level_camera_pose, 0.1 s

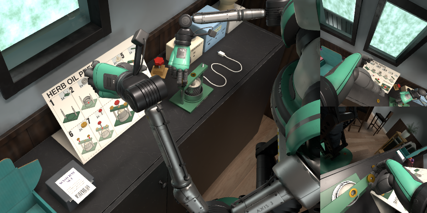R 89 1004 1026, 0 100 0, -18 0 -98, 22, tips 14 29 123, 24 67 125, 6 65 124, -10 40 63, -21 40 58. L -98 606 662, 15 55 82, 99 -6 -14, 96, tips 15 12 123, 21 -106 124, 4 -106 125, -13 -107 122, -28 -104 102. Base. Camera 1150, 0 75 66, 100 0 0
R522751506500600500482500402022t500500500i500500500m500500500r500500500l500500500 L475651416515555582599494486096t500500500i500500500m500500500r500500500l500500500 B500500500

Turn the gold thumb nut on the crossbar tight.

R522751507500600500437500422007t503511497i499492498m500494498r500500497l501500498 L476651416
